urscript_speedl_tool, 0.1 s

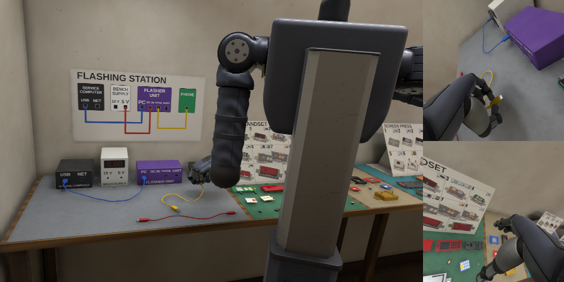R 499 225 1204, 0 100 0, 18 0 98, 96, tips 15 -12 123, 21 106 124, 4 106 125, -13 107 122, -28 104 102. L -6 495 1101, -2 100 3, 93 0 37, 2, tips 19 -34 106, 18 -58 108, 6 -45 62, -10 -43 56, -22 -42 51. Base. Camera 1341, 2 27 96, 100 -8 0

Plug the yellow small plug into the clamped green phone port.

speedl(in_tool([0.000, 0.000, 0.000, 0.00, 0.00, 0.00]), a=5) # right
rq_move(0) # right
set_thumb([0.000, 0.000, 0.000]) # right
set_index([0.000, 0.000, 0.000]) # right
set_middle([0.000, 0.000, 0.000]) # right
set_ring([0.000, 0.000, 0.000]) # right
set_little([0.000, 0.000, 0.000]) # right
speedl(in_tool([0.001, 0.098, 0.023, -0.03, -0.02, 0.15]), a=5) # left
rq_move(255) # left
set_thumb([0.000, 0.000, 0.000]) # left
set_index([0.000, 0.000, 0.000]) # left
set_middle([0.000, 0.000, 0.000]) # left
set_ring([0.000, 0.000, 0.000]) # left
set_little([0.000, 0.000, 0.000]) # left
set_base([0.000, 0.000, 0.00])
